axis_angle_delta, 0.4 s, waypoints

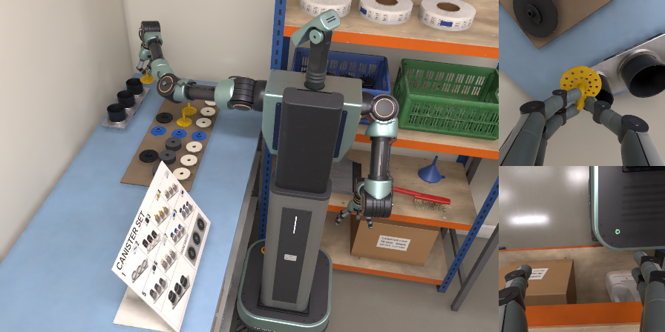R 149 -260 527, 1 0 -100, 0 100 0, 126, tips 0 -75 146, 12 74 147, -12 74 147. L 462 753 992, 17 25 -95, -85 52 -1, 3, tips 0 11 146, 12 -8 147, -12 -9 147. Base. Camera -1305 20 2070, 75 10 -66, 17 -99 3

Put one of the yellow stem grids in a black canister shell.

right position: 0.0 0.0 0.0; rotation: 0.40 -0.92 0.00 0.1
left position: 0.1 6.5 0.2; rotation: 0.42 0.30 -0.86 1.1; gripper: 0.1; thumb: 0.0 -0.2 0.0; index: 0.0 0.1 -0.1; middle: 0.0 0.1 -0.1
base: 0.0 0.0 0.0
